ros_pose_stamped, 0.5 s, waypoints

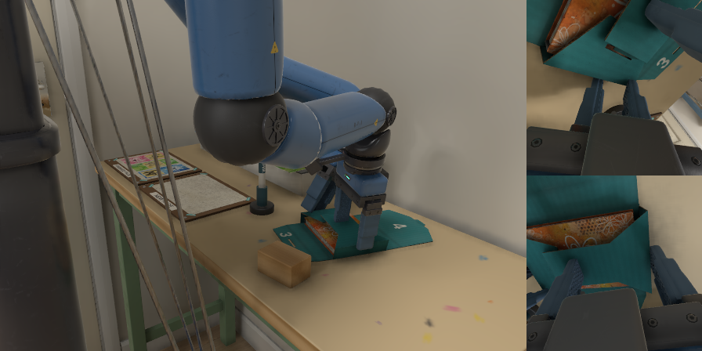R 400 -100 38, 4 12 -99, -31 -94 -13, 80. L 418 27 32, -48 15 -86, -87 -17 45, 26. Base. Camera -168 -605 410, 55 76 -34, 81 -59 0
right_pose: {position: {x: 0.3997, y: -0.0996, z: 0.0381}, orientation: {x: -0.985, y: 0.158, z: -0.011, w: 0.062}}
right_gripper: {position: 0.0804}
left_pose: {position: {x: 0.4180, y: 0.0271, z: 0.0325}, orientation: {x: 0.728, y: -0.634, z: -0.239, w: 0.103}}
left_gripper: {position: 0.0259}
base: {forward: 0.0000, left: 0.0000, turn_left: 0.000}

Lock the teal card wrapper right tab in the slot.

right_pose: {position: {x: 0.4011, y: -0.0984, z: 0.0366}, orientation: {x: -0.986, y: 0.158, z: -0.007, w: 0.046}}
right_gripper: {position: 0.0803}
left_pose: {position: {x: 0.4180, y: 0.0271, z: 0.0320}, orientation: {x: 0.728, y: -0.634, z: -0.239, w: 0.103}}
base: {forward: 0.0000, left: 0.0001, turn_left: 0.000}
